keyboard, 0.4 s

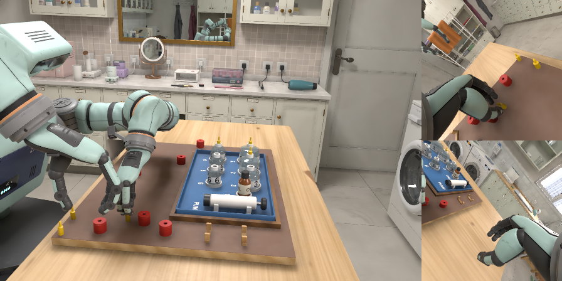R -156 237 412, 0 100 0, 100 0 8, 35, tips 13 16 104, 18 63 105, 3 63 105. L -155 371 634, 0 100 0, 11 0 99, 15, tips 12 -26 104, 18 -54 105, 3 -52 105. Base. Camera 425, 1 33 94, 100 -4 0

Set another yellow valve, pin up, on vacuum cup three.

R> x1 L> f13 x11 thumb 0 -4 0 index 0 3 0 middle 0 6 0
